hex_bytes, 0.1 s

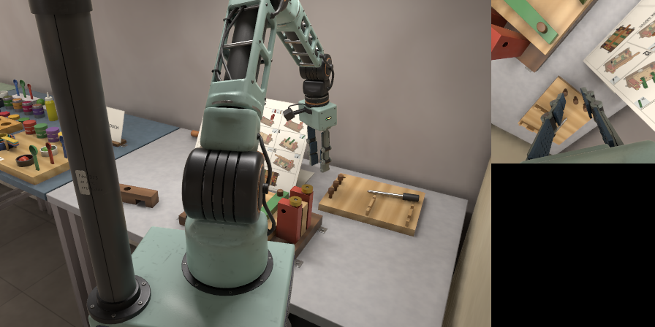R 212 512 1020, 12 99 6, -47 0 88, 39. Base. Camera 1500, 0 45 89, 100 0 0

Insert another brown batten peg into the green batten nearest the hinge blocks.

6F7832834805874854B72800800800
